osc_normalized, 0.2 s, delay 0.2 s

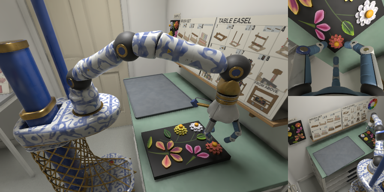R 567 -364 88, 0 -1 -100, 96 29 0, 51, tips 0 -34 147, 29 16 146, -29 17 147. Base. Camera 260 -673 470, 14 86 -49, 98 -20 -6

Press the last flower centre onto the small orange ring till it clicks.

[-0.210, 0.058, 0.189, 0.003, 0.007, 0.262, -0.40, 0.000, -0.044, 0.001, 0.036, 0.022, 0.002, -0.037, 0.022, 0.002, 0.000, 0.000, 0.000]
